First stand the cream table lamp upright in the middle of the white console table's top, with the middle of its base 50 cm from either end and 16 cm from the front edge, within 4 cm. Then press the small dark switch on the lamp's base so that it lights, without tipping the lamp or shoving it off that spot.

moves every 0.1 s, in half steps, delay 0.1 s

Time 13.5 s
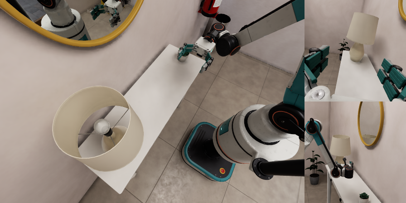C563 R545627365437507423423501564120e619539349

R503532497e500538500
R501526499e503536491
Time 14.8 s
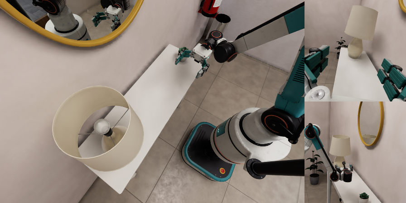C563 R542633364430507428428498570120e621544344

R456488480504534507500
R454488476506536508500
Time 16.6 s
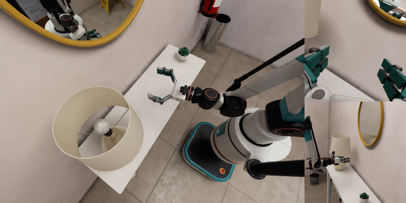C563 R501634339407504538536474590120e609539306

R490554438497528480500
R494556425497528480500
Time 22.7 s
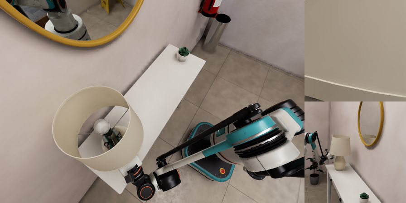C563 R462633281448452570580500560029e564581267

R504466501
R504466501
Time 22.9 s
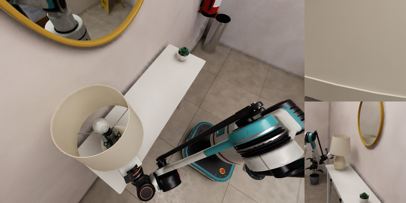C563 R462631281448452570580500560029e565579267

R502468504
R502476504
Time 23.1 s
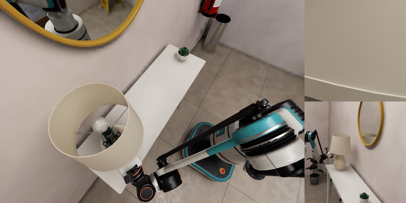C563 R462628281448452570580500560029e566577268

hold
hold
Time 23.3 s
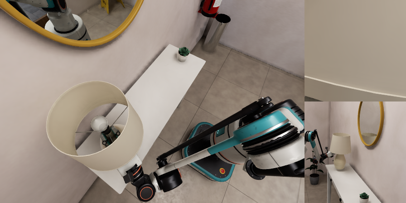C563 R462628281448452570580500560029e566577268

R506490506
R510490512501502501500
R515490525501506501500
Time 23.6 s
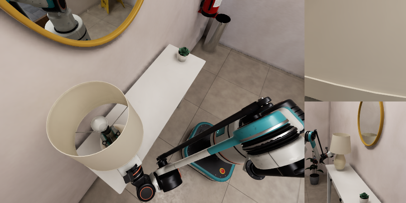C563 R462628282448452570580500560029e567576268

R521490536501508501500
R528490549503510503500
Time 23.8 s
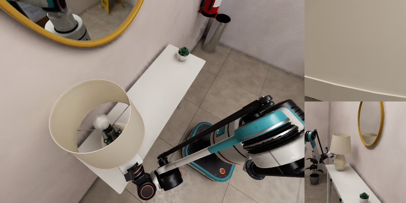C563 R464628285450452572582500557029e567576269

R535490559503512503500
R541490570501514501500
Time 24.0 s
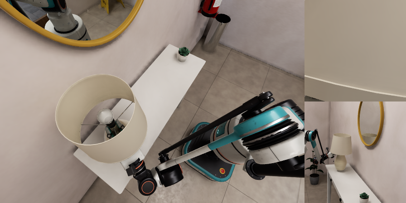C563 R467628290453451573584500554029e566575272

R549492579500518500500
R552492585501520501500
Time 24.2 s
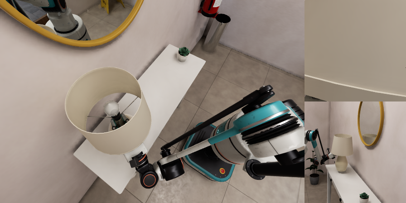C563 R473628301459451577588499547029e567573275

R553490589500520503500
R552490591500520503500
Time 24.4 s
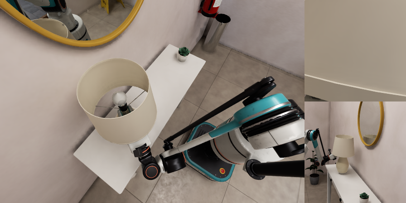C563 R477628308463451579591500542029e566571279

R553492589500520503500
R553492589500520503500
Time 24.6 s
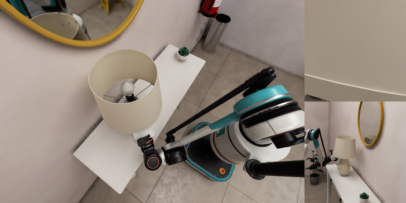C563 R483628318469451582594500535029e566570284

R552492588501518501500
R550494581501518501500
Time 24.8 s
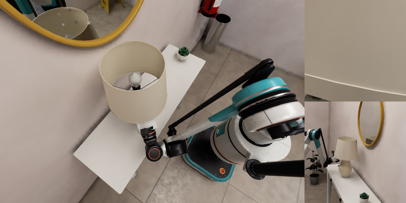C563 R490628330477450584596500527029e566569288

R544496573499516501500
R537500560499514501500
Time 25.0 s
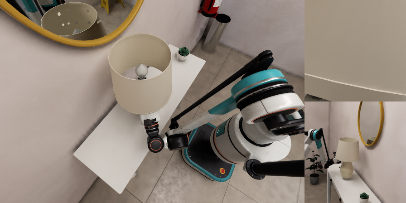C563 R495629339482451585598500520029e566569292

R532504550500512503500
R525508540501508501500
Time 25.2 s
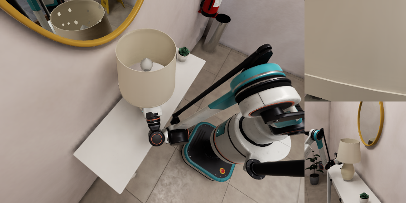C563 R498630344487451586599500516029e565570295

R519508532501506501500
R515506522500506500500
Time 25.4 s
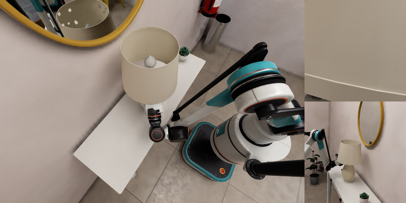C563 R500631347488450586599500514029e564571297

R509504514
R504500507
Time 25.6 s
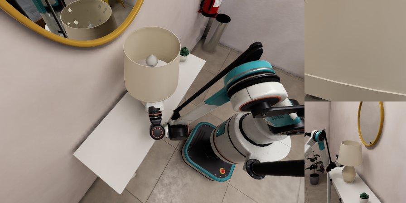C563 R501633349490451587599500512029e563572297

R504496504
hold
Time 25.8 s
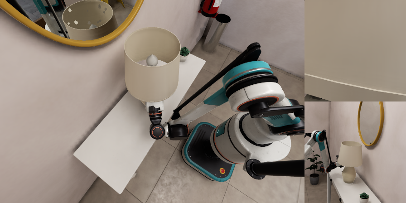C563 R501634349490451587599500512029e563572298

hold
hold
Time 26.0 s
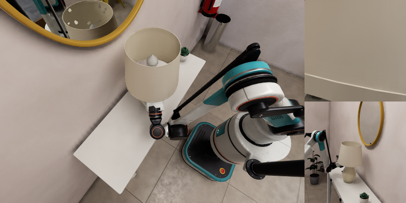C563 R501634349490451587599501512029e563572298

R503498500500500500540
R503498500500500500540
R503498503500500500540
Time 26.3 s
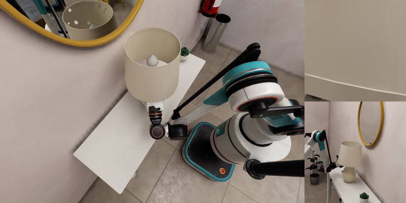C563 R501634349490451586599501512031e562572297

R502498504500500500540
R503498503500500500540
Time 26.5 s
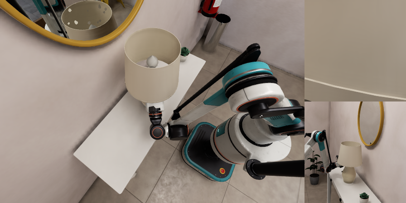C563 R501634349490451586599500512071e562573298

R503498500500500500540
R503498500500500500536
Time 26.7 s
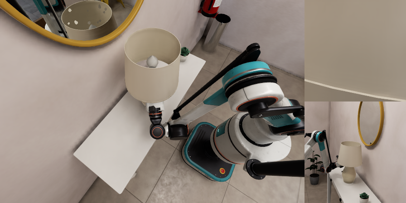C563 R501634349490451586599500512105e562573298

hold
hold
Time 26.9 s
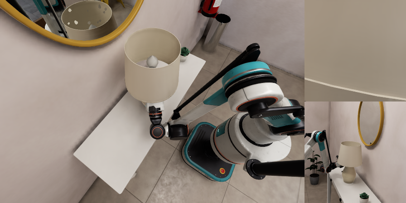C563 R501634349490451586599500512120e562573298

hold
R503502497497500500500
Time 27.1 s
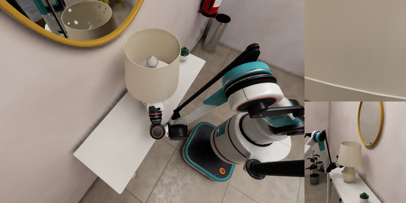C563 R501634349490451586599500512120e562573298

R504512490492500500500
R505524480484498499500
